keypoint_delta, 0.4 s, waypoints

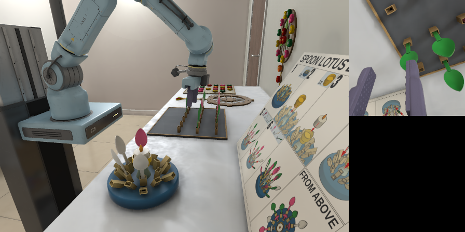R 64 179 683, -9 99 5, 43 0 90, 40. Camera 315, -1 33 94, 100 4 0

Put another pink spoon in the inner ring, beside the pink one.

R544513622517501489492501498
